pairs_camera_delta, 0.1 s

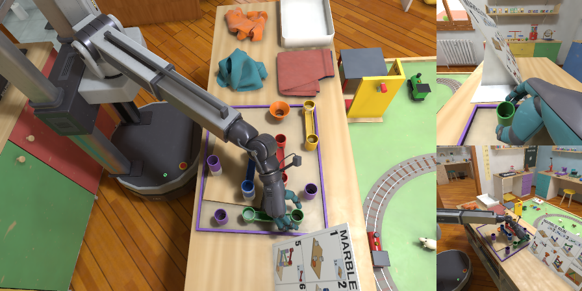R 225 206 826, 68 54 51, -37 84 -40, 49, tips 15 16 122, 23 79 123, 7 79 123, -9 31 79, -18 32 70. Base. Camera 1662, -14 -48 -87

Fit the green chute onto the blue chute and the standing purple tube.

position x=+0 y=+0 z=+0 grip=-16 thumb thumb_x=+0 thumb_y=+9 thumb_z=+0 index index_x=+0 index_y=-10 index_z=+0 middle middle_x=+0 middle_y=-10 middle_z=+0 ring ring_x=+0 ring_y=+0 ring_z=-1 little little_x=+0 little_y=+0 little_z=+1
